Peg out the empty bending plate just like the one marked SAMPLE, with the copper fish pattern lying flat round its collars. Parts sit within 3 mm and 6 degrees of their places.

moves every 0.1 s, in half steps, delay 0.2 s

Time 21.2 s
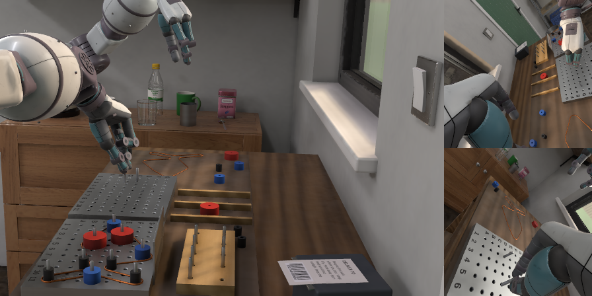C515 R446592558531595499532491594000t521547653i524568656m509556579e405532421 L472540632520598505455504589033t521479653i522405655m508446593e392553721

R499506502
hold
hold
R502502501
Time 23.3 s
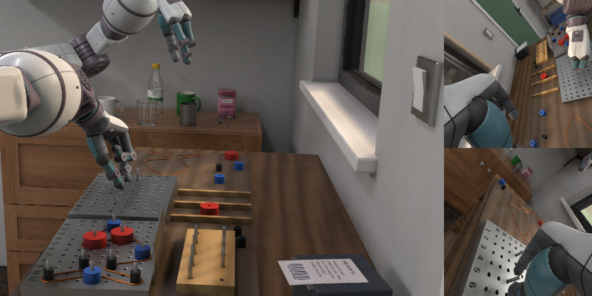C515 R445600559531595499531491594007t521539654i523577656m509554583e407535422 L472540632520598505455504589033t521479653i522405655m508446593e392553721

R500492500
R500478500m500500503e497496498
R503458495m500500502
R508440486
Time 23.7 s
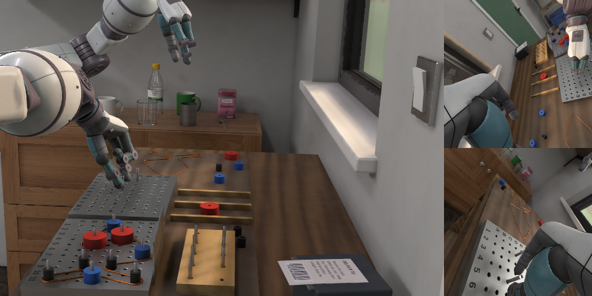C515 R445600559531595499531491594007t521539653i523577655m509554590e407535422 L472540632520598505455504589033t521479653i522405655m508446593e392553721

R518428471
R531430453e453486466
R542440434e446502462
R550450423e445508461
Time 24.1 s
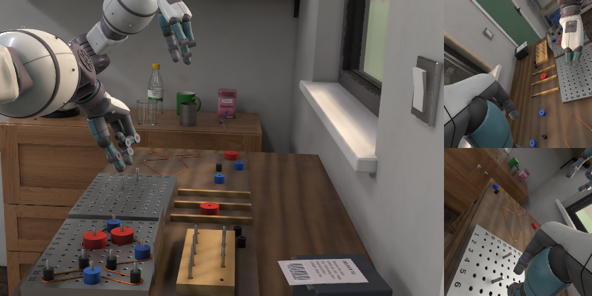C515 R447588556531595499531491594007t522539653i523578655m509554592e402530419 L472540632520598505455504589033t521479653i522405655m508446593e392553721

R555462419e450516464
R556470417e454520467
R555480416e459524471
R556486415
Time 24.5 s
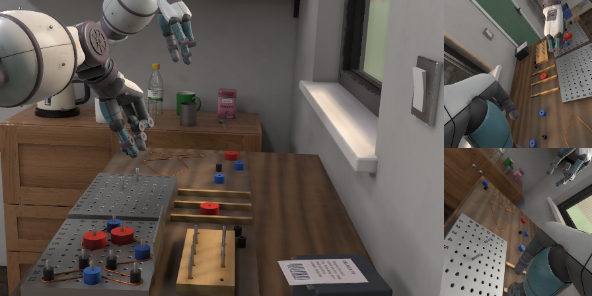C515 R457577541531595499531490594007t522539653i523578655m509554592e391531411 L472540632520598505455504589033t521479653i522405655m508446593e391553721

R557494413
R558502411
R557510413
R556520415e480526486
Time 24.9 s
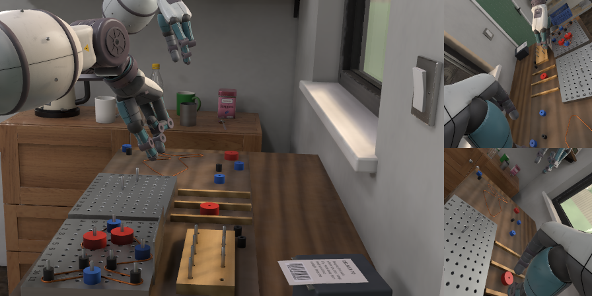C515 R470574523531595500531490594007t522539653i523578655m509554592e383536405 L472540632520598505455504589033t521479653i522405655m508446593e391553721

R555530419e487532488
R553542422e490530490
R546556432e492522494
R536570447e490520493
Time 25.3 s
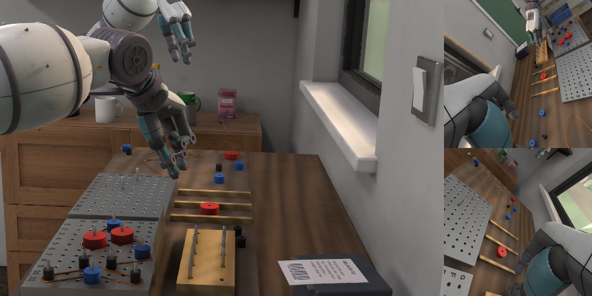C515 R482577504531595499532490594007t522539653i523578655m509554592e378542402 L472540632520598505455504589033t521479653i522405655m508446593e391552721

R523574465e495526494
R513564482e495520497
R504554491t500504500i500497500
R501538498t500506500i501496500
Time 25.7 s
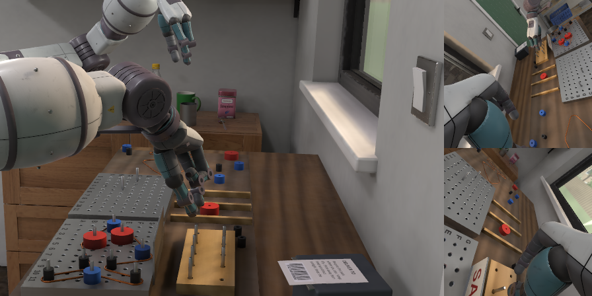C515 R490591493531595499532490594007t522539653i523578655m509554592e377547401 L472540632520598505455504589033t521479653i522405655m508446593e391552721

R499522502t500506500i501496500
R499510502t500505499i501496500
Rt500505499i500496500
Rt500504500i500496500
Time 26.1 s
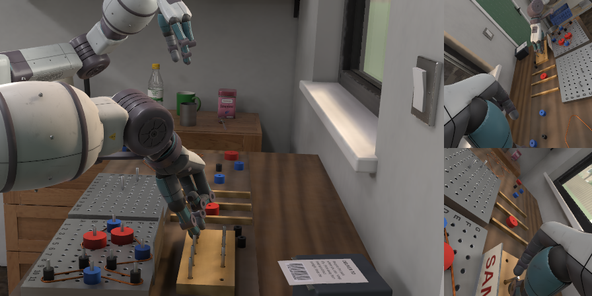C515 R490600492531595499532491594000t522544654i524574655m509554592e377549401 L472540632520598505455504589033t521479653i522405655m508446593e392553721

Ri500496500
R500498500t500500499i500498500
R500494500t500503498i501495498m500500498
R500490500t500506497i501494497m500499496
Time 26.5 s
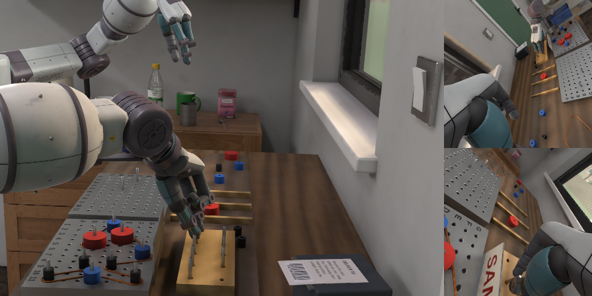C515 R490600492532595499532491594000t522547654i524571655m509554592e377549401 L472540632520598505455504589033t521479653i522405655m508446593e392553721

R500486500i501495498
R500480500i501495499m500500496
R500468503t501506499m500500496
R493458517i501494498m500500496
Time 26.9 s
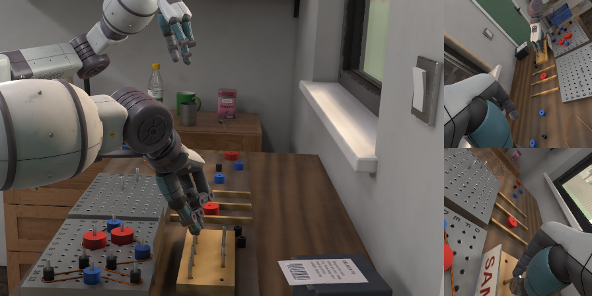C515 R490598492532595499532491594000t521548652i524570654m509553589e377548401 L472540632520598505455504589033t521479653i522405655m508446593e392553721

R482452539m500500496
R470454562
R464462582m500500496e522484511
R459476591
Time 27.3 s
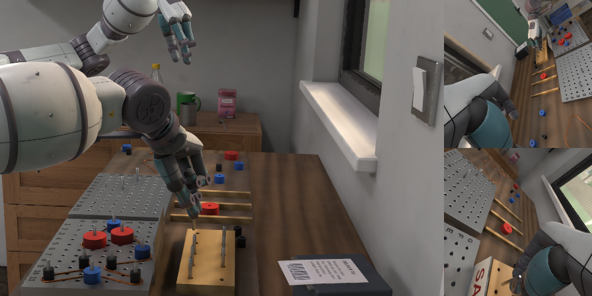C515 R488590495532595499532490594000t521548653i525570655m509554584e377546401 L472540632520598506455504589033t521479653i522405655m508446593e392553721

R457486595
R457492595m500501498
R456498596
R456502596e545480530
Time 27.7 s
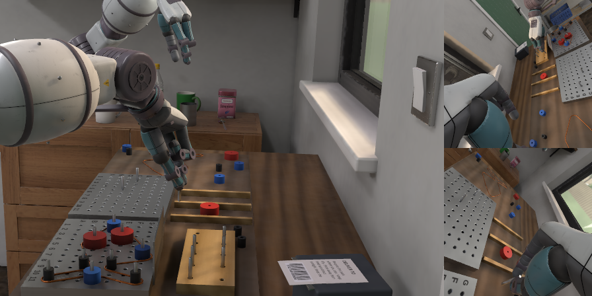C515 R480584514532595498532491594000t521548653i525570654m509554580e383541404 L472540632520598506455504589033t521479653i522405655m508446593e391552721

R457506595m500501499e548482532
R459510596e552482534
R459512596
R458518593
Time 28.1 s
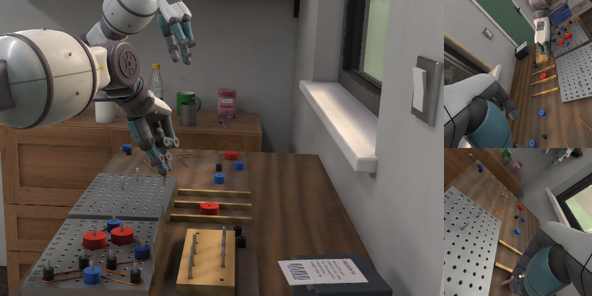C515 R470584534531595498532491594000t521548653i525570654m509555579e392536411 L472540632520598505455504589033t521479653i522405655m508446593e392553721

R459520589e558484549
R463524579
R472528563
R479528544
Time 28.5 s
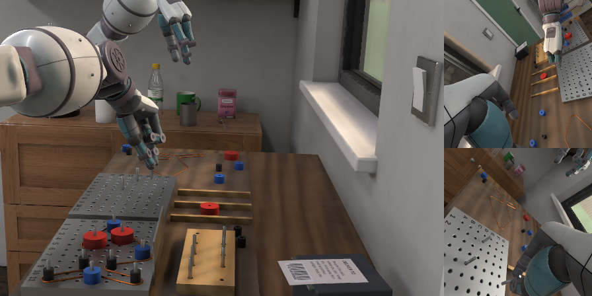C515 R462588554531595498532491594000t521548653i525570654m509555578e405531421 L472540632520598506455504589033t521479653i522405655m508446593e392552721

R487526525
R495518511
hold
R500502500
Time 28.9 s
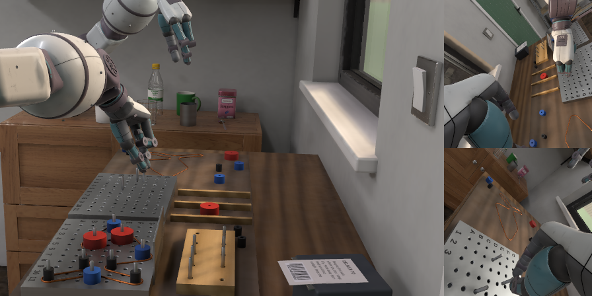C515 R457594564531595499532491594000t521548653i525570654m509555578e413530428 L472540632520598505455504589033t521479653i522405655m508446593e392552721

Rt502506498
hold
R500502500
R500504497
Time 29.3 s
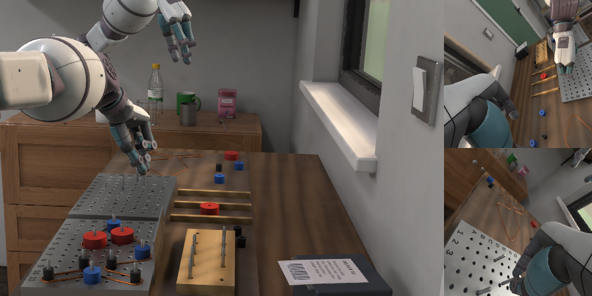C515 R457595565531595499531491594000t521548653i525570654m509555578e413531428 L472540632520598505455504589033t521479653i522405655m508446593e391552721

R500508497e501514496
R500512497e501514496
R500516500t501504499i500497499m500500501
R500518500t501502500i500498500m500500503
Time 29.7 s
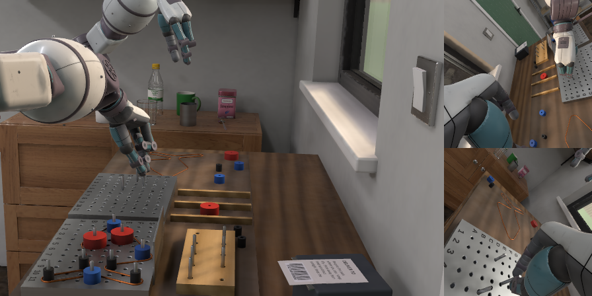C515 R457596565531595499531491594000t522548653i525570655m509555578e413532428 L472540632520598505455504589033t521479653i522405655m508446593e391552721

R500518497t501501500i500499500m500500501
R500512497t500501500i500499500m500500499
Rt500500499i501500499
R500502500t500499499i500500499
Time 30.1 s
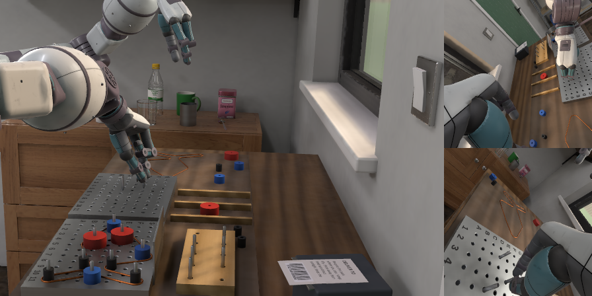C515 R456599564531595499531491595000t522547653i524571655m509555580e414534428 L472540632520598505455504589033t521479653i522405655m508446593e392553721

Ri500501500
Rt500499500i500501500
Rt500495500i500505500m500500501
Rt500494501i499505500m500498504
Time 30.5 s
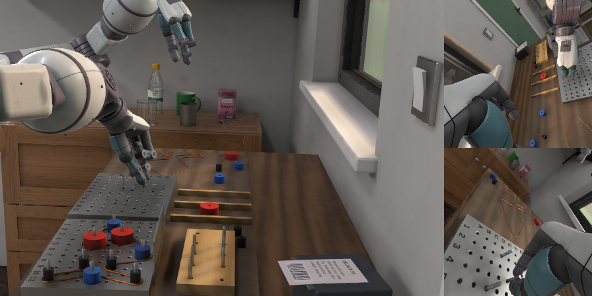C515 R456600564531595499531491594000t522546652i524571655m509555579e414534428 L472540632520598505455504589033t521479653i522405655m508446593e392553721

Rt500494500m500499509
Rt499496500m500499509
R500492500t500498500m500500504
R500478500m500500503
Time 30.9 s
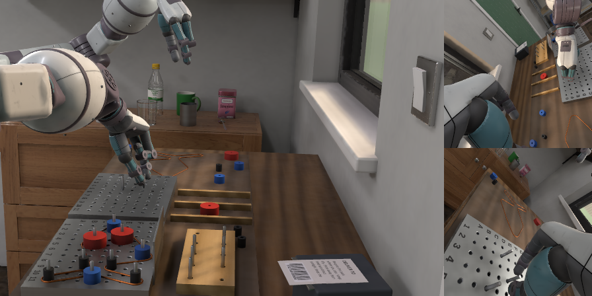C515 R456600564531595499531491594004t522541653i524576655m509554583e414534428 L472540632520598505455504589033t521479653i522405655m508446593e392553721

R501460498m500500503e492484497
R503438495e486474495
R509422484m500500503e475464487
R519414470m500501502e465466477
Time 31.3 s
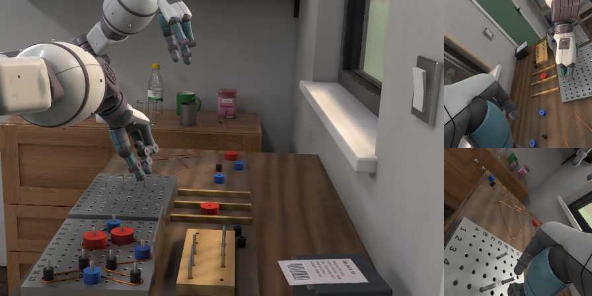C515 R457596564531595499531491594006t522539653i524577655m509554589e413532427 L472540632520598505455504589033t521479653i522405655m508446593e392553721

R529418452e458478470
R538430436e454490465
R548444426e455502463
R552456420e458514463
